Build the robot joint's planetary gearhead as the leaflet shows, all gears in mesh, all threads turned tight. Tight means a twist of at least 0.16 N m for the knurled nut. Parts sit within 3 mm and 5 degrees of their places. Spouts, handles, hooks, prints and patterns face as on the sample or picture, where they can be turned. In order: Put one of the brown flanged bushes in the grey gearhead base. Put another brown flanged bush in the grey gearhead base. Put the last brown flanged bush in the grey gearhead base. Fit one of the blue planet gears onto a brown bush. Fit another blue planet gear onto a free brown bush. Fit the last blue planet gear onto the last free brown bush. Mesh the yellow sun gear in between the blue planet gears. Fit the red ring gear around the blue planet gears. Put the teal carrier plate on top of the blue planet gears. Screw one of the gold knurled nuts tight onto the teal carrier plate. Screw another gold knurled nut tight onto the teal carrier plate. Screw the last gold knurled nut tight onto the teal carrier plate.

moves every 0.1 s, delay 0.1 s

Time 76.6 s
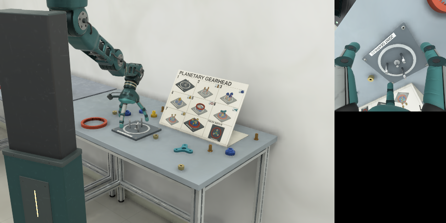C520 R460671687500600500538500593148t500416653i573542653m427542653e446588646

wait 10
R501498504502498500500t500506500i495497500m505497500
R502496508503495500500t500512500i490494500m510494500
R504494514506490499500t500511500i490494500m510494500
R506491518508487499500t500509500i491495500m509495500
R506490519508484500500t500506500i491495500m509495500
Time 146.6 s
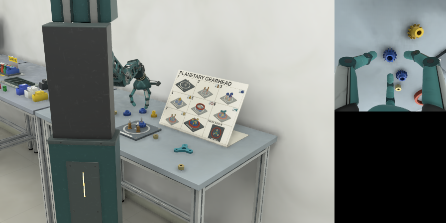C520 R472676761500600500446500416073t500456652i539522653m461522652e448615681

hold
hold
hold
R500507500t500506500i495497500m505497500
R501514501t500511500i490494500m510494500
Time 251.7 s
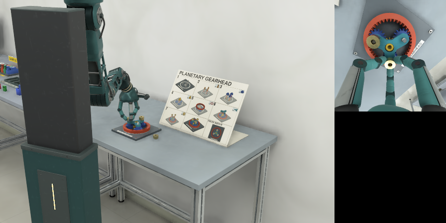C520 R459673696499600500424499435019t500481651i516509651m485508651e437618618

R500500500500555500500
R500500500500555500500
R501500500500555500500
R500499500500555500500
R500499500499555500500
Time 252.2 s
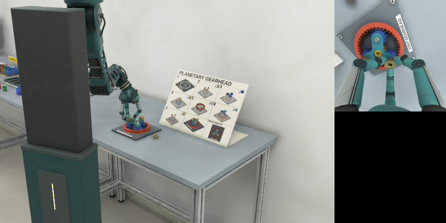C520 R459673696500600501404500527019t500481651i515509651m486508651e436611633

R500499500499551500500
R500499499499533500500
R500499499500514500500
Rt500521489i474484482m526484482
Rt500515492i479487487m520487487
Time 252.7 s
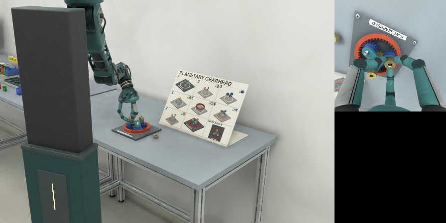C520 R459673696500600500435500576019t500481651i515509651m486508651e440602645

Rt500512495i484490491m515490491
Rt500504498i494496497m506496497
R500499499500499500500t500499500i500500499m501500500
Ri501500500m499500500
R500500500500498500500t500499500i501501500m499501500
R500500500500494500500t500498500i501501500
R500500500500487500500t500497499i502501499m498501499
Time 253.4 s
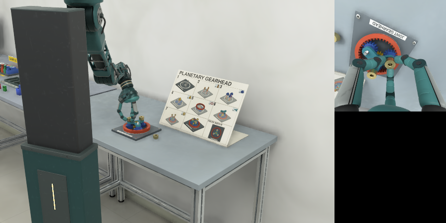C520 R459672696500600500434500575024t500479651i517510652m483510652e439602645

R500500500500472500500
R499500500500456500500t500500499i501501500
R499500500500447500500t500501500
R500500499500445500500t500499501i502501501m497502501
R500500499500445500500t500498502i502501501
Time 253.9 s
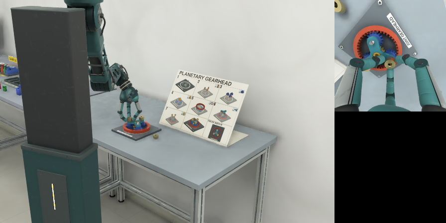C520 R459672696500600500404500528028t500477650i520511651m481511651e437609636

R500500499501445500500i502501501
R501500499501445500500t500498501i502501501m498501501
R501500499500445500500
R500500500500445500500
R501500500501449500500
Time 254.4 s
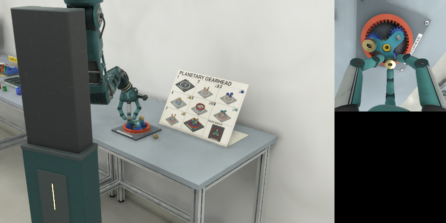C520 R459672696500600499423499436034t500474652i522513653m478513652e437617620

R501500500501467499500
R501500500501487499500
hold
hold
Rt500503500i497498500m502499500
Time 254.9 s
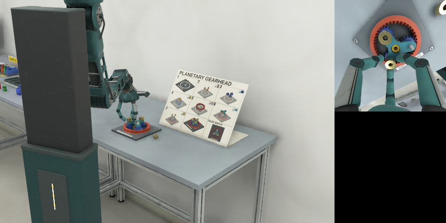C520 R459672696501600500462501407035t500474652i522513653m478513652e438619615

Rt500505500i495497500m504498500
R500500500500501501500t500505500
R500500500500502501500t500505500i495497500m504498500
R500500500500509500500t500505500m504498500
R500500500500517500500i499500499m504498500
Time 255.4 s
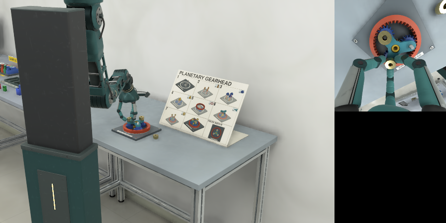C520 R459672696500600500461500408025t500480653i518510653m482511652e438619615

R499500500499532500500t500506497i490494495m508495496
R499501500499545500500t500512493i483490490m515492491
R500500500500552500500t500513493i482489490m516491491
R500500500500554500500t500514493i482489489m516491491
R499499500500554500500t500518491i477487486m521488487
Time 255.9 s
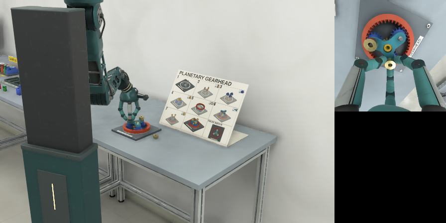C520 R459673696500600500416500446020t500482652i516509652m484509652e436617621

R499499501500553499500t500519490i475486484m523487485
R500499501500553500500
R500499501500553500500
R500499501500553500500
R500499501500550500500
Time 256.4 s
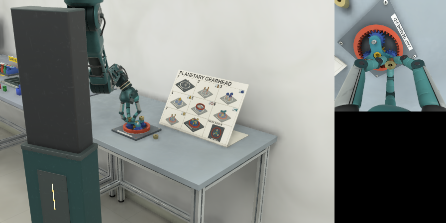C520 R459673696500600500407500538019t500482652i515509652m485509651e437609637

R500499500500533500500
hold
R500498500500502501500t500517492i479487487m520489488
Rt500513493i483489490m515491491
hold
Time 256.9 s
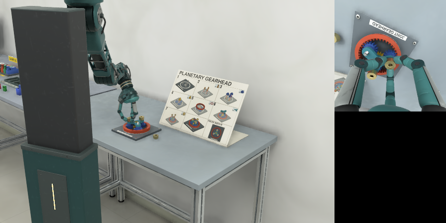C520 R459673696501600500435500576019t500482652i515509652m484509651e439603645

Ri483489490
Ri483489490
Rt500515493i482489489m517490490
R500498501
Ri481488489
hold
Rt500516492i480488488m518489489
Ri481488488m518489489
Rt500508496i490493495m509494495
Rt500500501i499500500m500500501
Rt500499500i501500500m499500500
R500498500500499500500t500499500i501501500m499501500
